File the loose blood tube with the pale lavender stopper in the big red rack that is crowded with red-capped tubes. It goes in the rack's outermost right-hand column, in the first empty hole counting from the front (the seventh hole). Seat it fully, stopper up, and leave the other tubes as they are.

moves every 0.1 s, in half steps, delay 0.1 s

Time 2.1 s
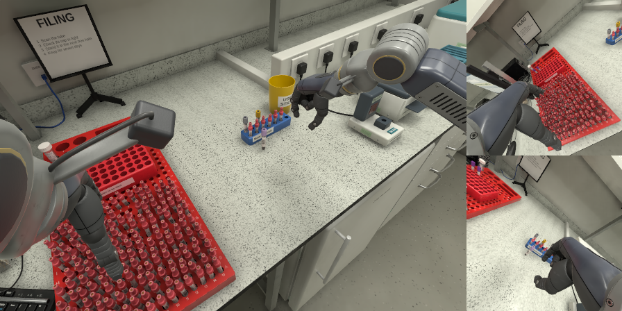C544 R535592373492599511444487582021t515521624i516571625m506543574r490540566l479539560e620576312 L455567290500600500556500417096t515512623i521394624m504394625r487393622l472396602e448558205

R439526571510500506500
R441528572510500506500
R446534563510502506500
R456542550509502505500
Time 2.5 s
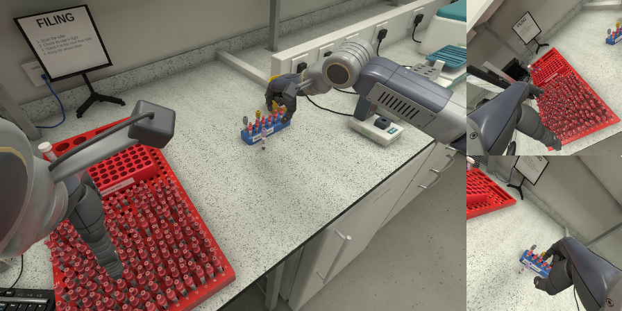C544 R522599389489598517445480581024t515520624i515574626m506543574r490540566l479539560e606574314 L455567290500600500556500417096t515512623i521394624m504394625r487393622l472396602e448558205

R471546534
R484544519503500502500
R493534508
R499524502
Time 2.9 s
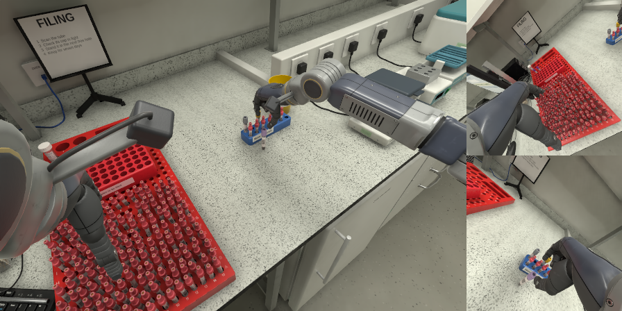C544 R516609396487597520445476580024t515520624i515574626m506543574r490540566l479539560e595574312 L455567290500600500556500417096t515512623i521394624m504394625r487393622l472396602e448558205

R500512500
R501504498
R501500498
hold
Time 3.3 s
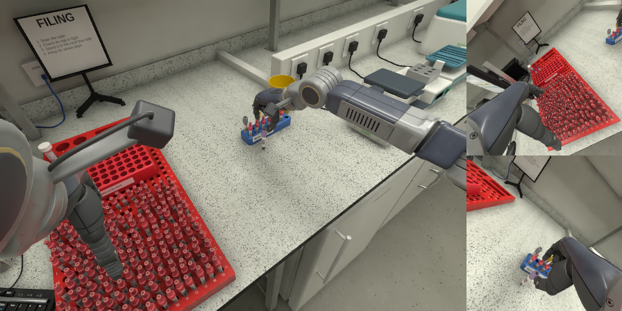C544 R516611397487597520445476580024t515520624i515574626m506543574r490540566l479539560e594576312 L455567290500600500556500417096t515512623i521394624m504394625r487393622l472396602e448558205

R502498497
hold
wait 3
R503496495
hold
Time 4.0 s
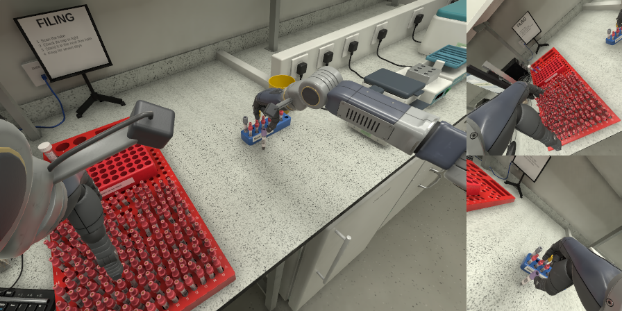C544 R516611397487597520445476580024t515520624i515574626m506543574r490540566l479539560e594576312 L455567290500600500556500417096t515512623i521394624m504394625r487393622l472396602e448558205

hold
hold
R503512499499500502500t500505500i500493499
R504526500
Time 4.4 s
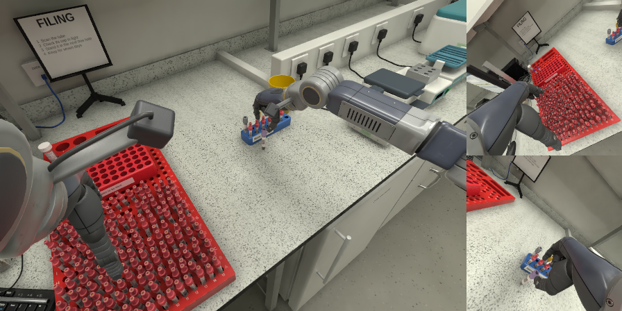C544 R516611397487597520445476580024t515520624i515574626m506543574r490540566l479539560e595576312 L455567290500600500556500417096t515512623i521394624m504394625r487393622l472396602e448558205

R504528500i500494500
R503524499t500504500i500496500
R501516498i500496500
R502508497t499503500i500495500
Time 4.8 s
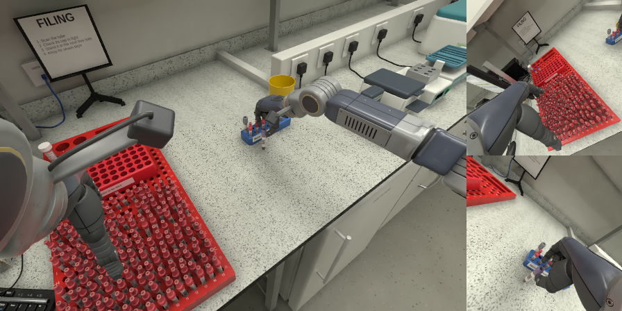C544 R516618397486597520446476580014t515526624i515567625m506543574r490540566l479539560e594578311 L455567290500600500556500417096t515512623i521394624m504394625r487393622l472396602e448558205

R502502497t499504500i500495500
Rt500504500i501495500
Rt500504500i500495500
Rt500504500i500495500
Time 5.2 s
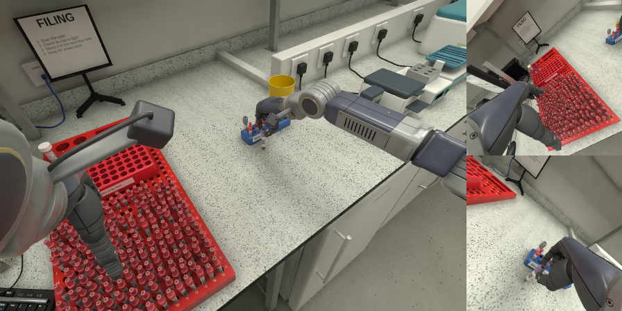C544 R516618397486597520446476580007t515530624i516561626m506543574r490540566l479539560e594579311 L455567290500600500556500417096t515512623i521394624m504394625r487393622l472396602e448558205

Rt500501500i500498500
Rt501506498i501494497m500500499r500500499l500500499
Rt501511496i502489495m500500497r500500497l500500497
Rt501514495i502487495
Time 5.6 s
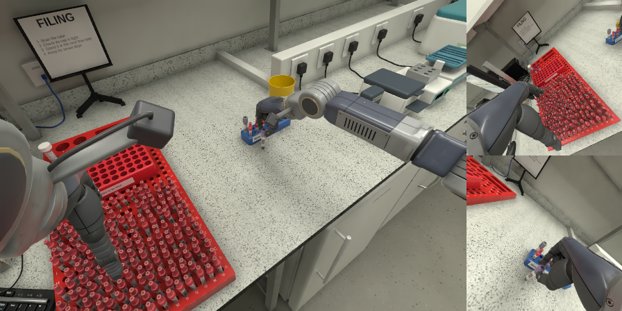C544 R516618397486597520446476580005t515531624i516558625m506544574r490540566l479539559e594579311 L455567290500600500556500417096t515512623i521394624m504394625r487393622l472396602e448558205

Ri502488496m500500497r500500497l501500497
Rm500500497r500500497
Rm500500497r500500497l501501498
Rm500500497r500500497l500500498
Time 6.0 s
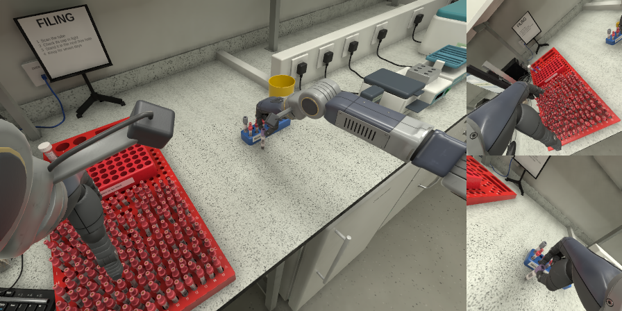C544 R516618397486597520446476580004t515532623i516558625m506544570r490540562l479539556e594579311 L455567290500600500556500417096t515512623i521394624m504394625r487393622l472396602e448558205

R502496497
R500482496t502512497m500500497r500500497l500500498
R501464494e503480507
R496446488500494500500m500500497r499501498l500501498
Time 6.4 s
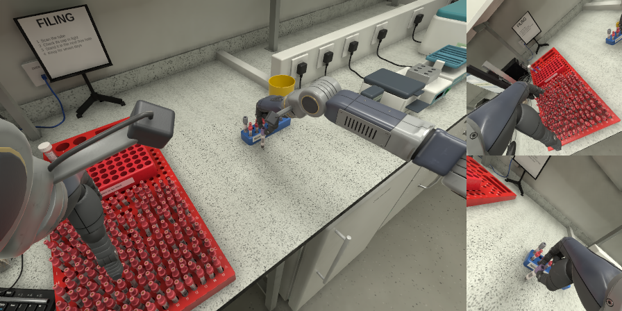C544 R516616397486597520446476580004t515532624i516558625m506544567r491540558l479540553e594579311 L455567290500600500556500417096t515512623i521394624m504394625r487393622l472396602e448558205

R488434477500486500500
R471440455500478500500t501513496m500501497r500501499l500501499
R457454435501474498500
R450474424499470497500r500502499l500501499
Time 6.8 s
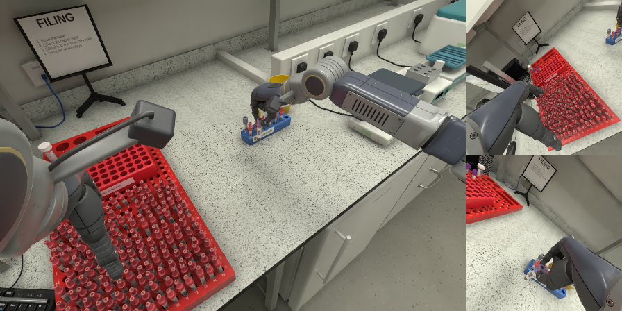C544 R511604390484597518436476573005t515532624i516558625m506545563r490541557l478541552e596575312 L455567290500600500556500417096t515512623i521394624m504394625r487393622l472396602e448558205

R446490419498470499500e489506498
R444498418498470499500e486508496
R444498418498470499500e481506496
R444498418498470499500e475504495
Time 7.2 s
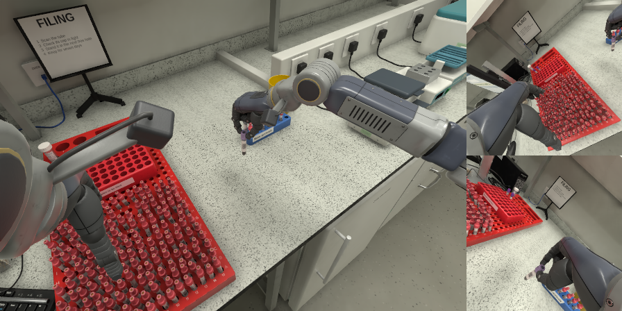C544 R499602373482597514421477557005t515532624i516558625m506545563r490542556l478542551e595576312 L455567290500600500556500417096t515512623i521394624m504394625r487393622l472396602e448558205

R444500418498470499500e472504492
R444500418498470499500e469502493
R444500418498470499500
R443498419500468500500
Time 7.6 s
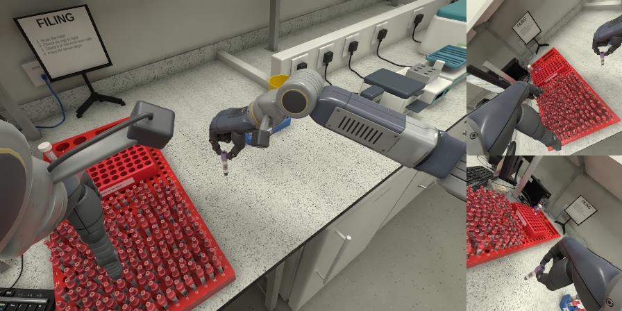C544 R487602355481598509410479538005t515532624i516558625m506545563r490542556l478542551e590577311 L455568290500600500556500417096t515512623i521394624m504394625r487393622l472396602e448558205

R445498420500470500500
R453504427498478499500
R460508439498484499500
R471514455
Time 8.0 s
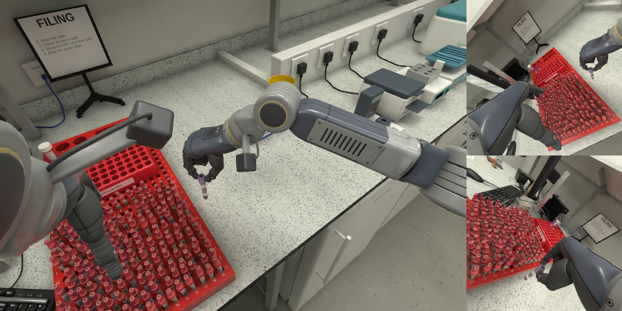C544 R475603339480598504404480520005t515532624i516558625m506545563r490542556l478542551e583578308 L455567290500600500556500417096t515512623i521394624m504394625r487393622l472396602e448558205

R480516467e487502495
R491516480
R498510492
hold
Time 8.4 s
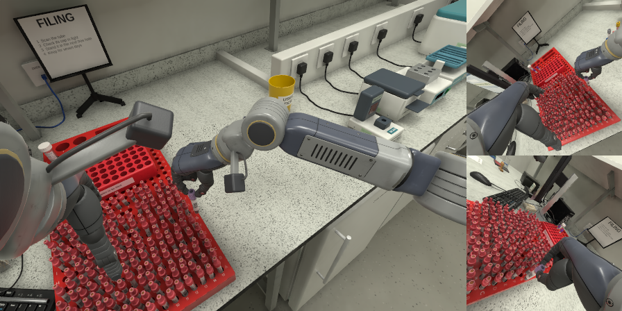C544 R471606333480598504404480518005t515532624i516558625m506545563r490542556l478542551e580579307 L455567290500600500556500417096t515512623i521394624m504394625r487393622l472396602e448558205

R503500499
hold
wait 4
R504500500
hold
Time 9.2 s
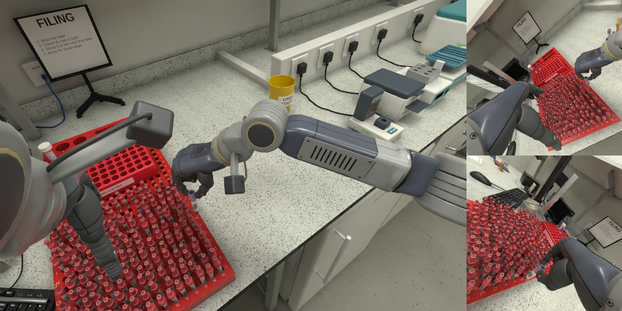C544 R471607333480598504404480518005t515532624i516558625m506545563r490542556l478542551e580579307 L455567290500600500556500417096t515512623i521394624m504394625r487393622l472396602e448558205

hold
hold
R498498496
R491502492
R486506489501500498500
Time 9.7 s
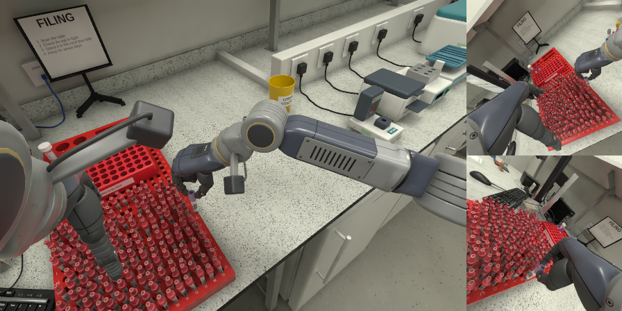C544 R470607333480598504404480518005t515532624i516558625m506545563r490542556l478542551e579579307 L455567290500600500556500417096t515512623i521394624m504394625r487393622l472396602e448558205

R484508488
R489508491
R498508496
R502504497
